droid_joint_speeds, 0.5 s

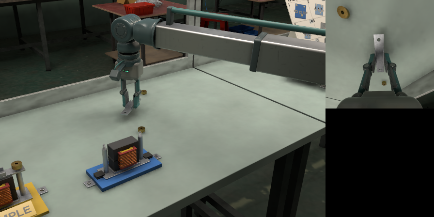R joints 27 93 236 242 0 -93 81, 886 -421 839, 0 0 -100, 95 -30 0, 22. Torso joints 528. Base. Camera 789 571 1303, 0 -90 -44, -100 0 0

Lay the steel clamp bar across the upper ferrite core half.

[-0.16, 0.07, -0.031, -0.031, 0.00, -0.06, -1.20, 1.00, 0.000, 0.000, 0.000, 0.000]
